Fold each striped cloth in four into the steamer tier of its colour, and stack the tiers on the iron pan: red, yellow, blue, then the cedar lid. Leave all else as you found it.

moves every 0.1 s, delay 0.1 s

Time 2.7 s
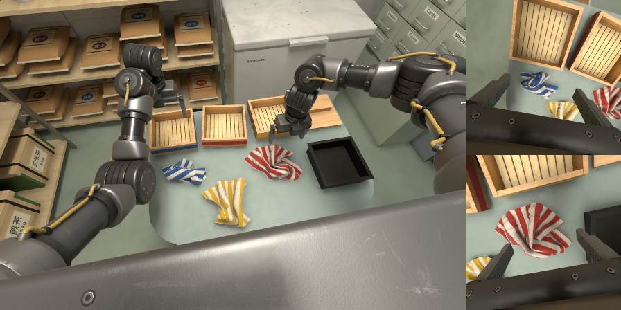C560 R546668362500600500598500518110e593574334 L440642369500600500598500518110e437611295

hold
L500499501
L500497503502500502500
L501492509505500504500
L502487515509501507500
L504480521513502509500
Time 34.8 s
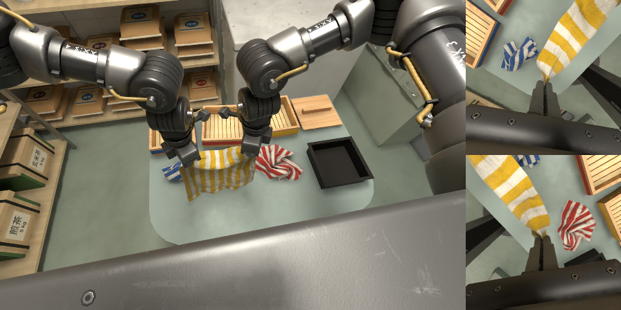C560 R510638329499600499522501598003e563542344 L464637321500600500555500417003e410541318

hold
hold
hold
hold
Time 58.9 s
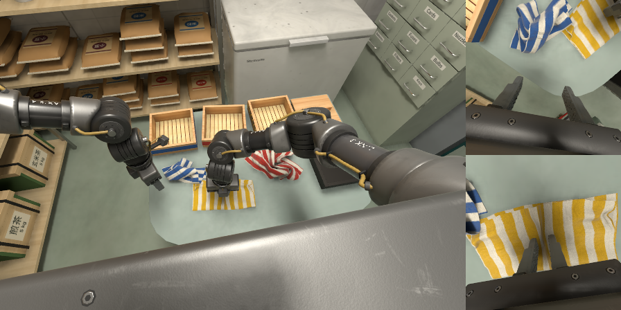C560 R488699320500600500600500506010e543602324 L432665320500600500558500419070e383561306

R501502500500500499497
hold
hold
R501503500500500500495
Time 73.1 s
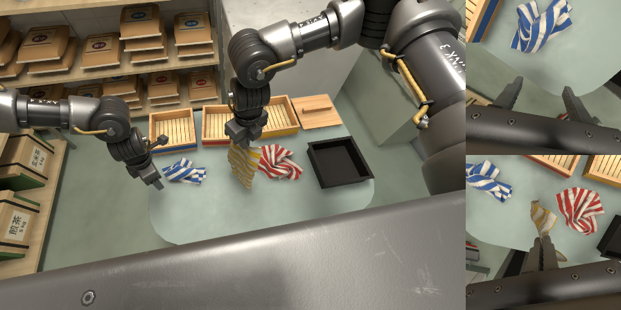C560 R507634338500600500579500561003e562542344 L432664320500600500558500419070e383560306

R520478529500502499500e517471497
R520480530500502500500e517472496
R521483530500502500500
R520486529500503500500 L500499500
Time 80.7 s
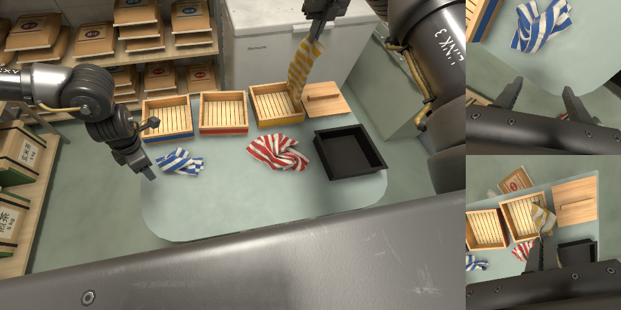C560 R559601411499600504598500518003e557532343 L432644320500600500558500419070e381545306

hold
hold
hold
hold
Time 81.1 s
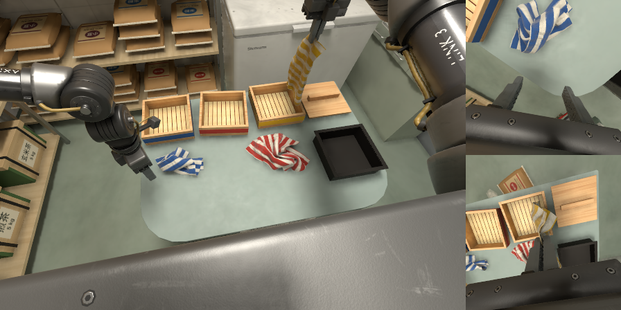C560 R559602411499600504598500518003e557532343 L432644320500600500558500419070e381545306

R501503500e501502500 L500499500e500500500
R501508500e501508500 Le499501499
R500514499e501514500 Le498503499
R500518499e500518500 Le498505498
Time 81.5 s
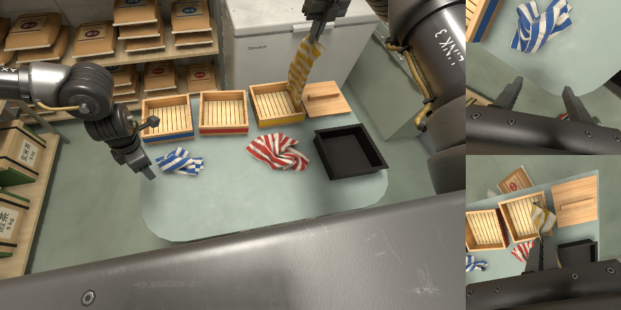C560 R559602411499600504598500518003e557532343 L432641320500600501558500418070e380543306

R500519500e500518500 Le498504498
R500519500e500518500 Le499504498
R500517500e500518500 Le499505498
R500513500e500515499 L500500499e499504498
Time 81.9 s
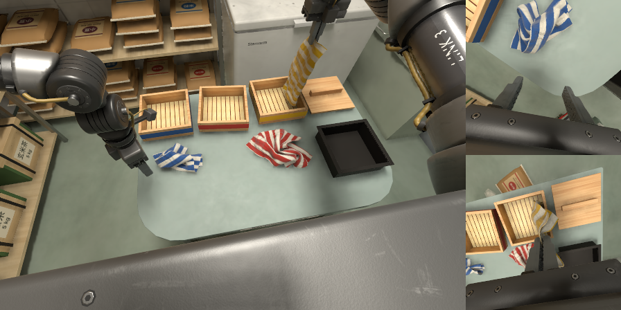C560 R559602411499600504598500518003e557532343 L432634320500600500558500419070e380538305

R500509500 L500500500
hold
hold
hold
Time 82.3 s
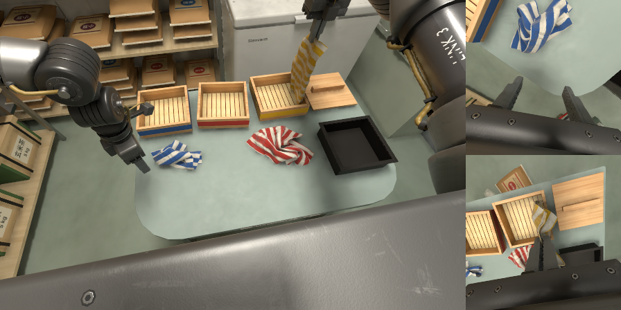C560 R559602411499600504598500518003e557532343 L432631320500600500558500419070e380535304

hold
hold
hold
hold
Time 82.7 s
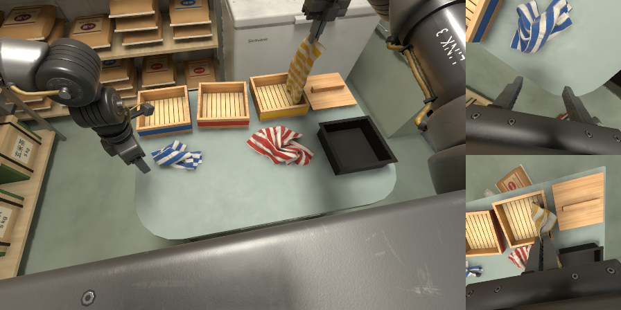C560 R559602411499600504598500518003e557532343 L432631320500600500558500419070e380535304

hold
hold
hold
hold
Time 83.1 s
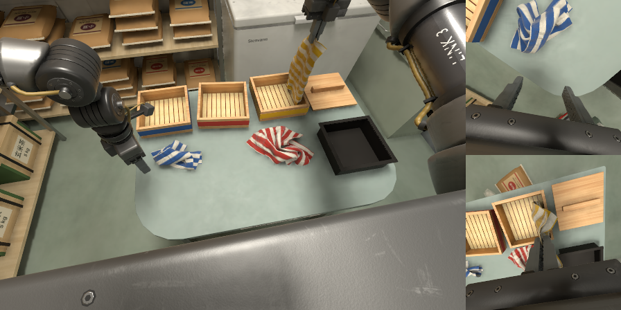C560 R559602411499600504598500518003e557532343 L432631320500600500558500419070e380535304

hold
hold
hold
hold
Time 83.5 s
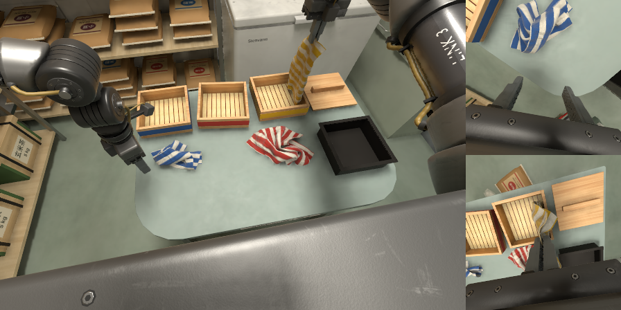C560 R559602411499600504598500518003e557532343 L432631320500600500558500419070e380535304

hold
hold
hold
R498501499
R496503499
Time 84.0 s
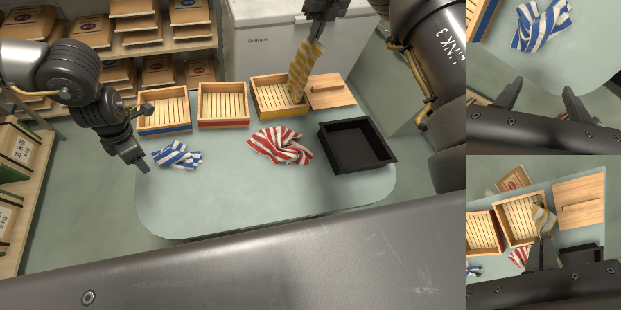C560 R559602411499600504598500518003e557532343 L432631320500600500558500419070e380535304

R495505499499500500500
R494506500
R493506500
R492507500
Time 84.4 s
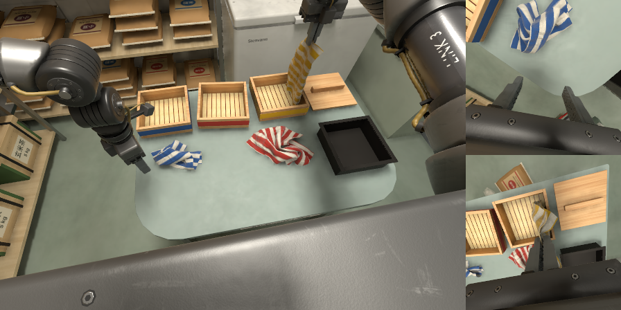C560 R557604411499600503598500518003e555533344 L432631320500600500558500419070e380535304

R492507499
R493508499
R492508498
R491509498e501501500
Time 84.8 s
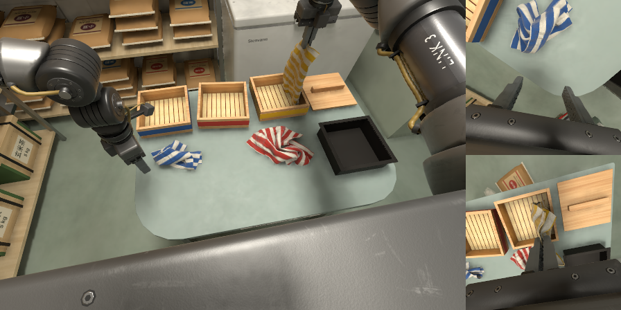C560 R554607411499600503598500518003e554535344 L432631320500600500558500419070e380535304

R489509498e503498500
R489510498e503497499
R487511498e501501501
R487512498501500500500e500505501
